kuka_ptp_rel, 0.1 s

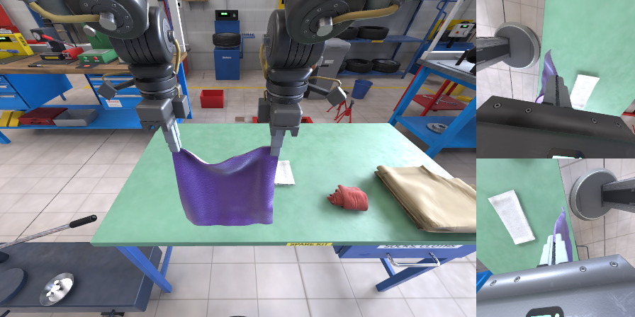R joints 138 11 -110 105 -68 42 97, 452 -83 1124, 0 0 -100, -100 6 0, 3. L joints 138 19 -113 107 -71 41 -96, 463 144 1126, 0 0 -100, 100 -5 0, 3. Torso joints 678. Base. Head 0 42. Camera 134 1 1381, 74 0 -67, 0 -100 0

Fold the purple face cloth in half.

R: PTP_REL {A1 0.00, A2 1.53, A3 -0.23, A4 1.39, A5 -0.21, A6 -0.49, A7 -0.62}
R: GRIP(0.0)
L: PTP_REL {A1 -0.42, A2 -0.81, A3 0.88, A4 0.17, A5 0.28, A6 -0.20, A7 2.00}
L: GRIP(4.9)
